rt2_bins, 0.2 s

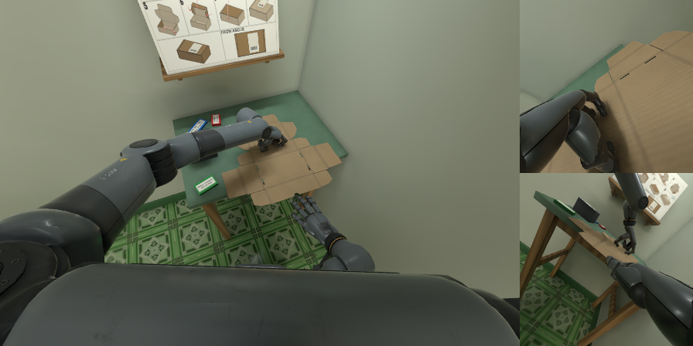R 309 -163 773, 23 10 -97, 90 36 25, 27, tips 58 103 74, 33 140 100, 6 152 101, -22 144 97. L 650 -37 802, -1 2 -100, -52 85 2, 28, tips 17 -16 108, 27 -76 108, 6 -44 75, -13 -40 67. Base. Head 2 58. Camera 117 2 1445, 53 2 -85, 3 -100 0

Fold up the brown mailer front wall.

0 128 128 128 128 128 128 183 128 128 128 128 128 128 128 128 128 128 128 128 128 128 128 128 128 128 181 128 128 128 128 128 129 128 128 128 128 128 128 128 128 128 128 128
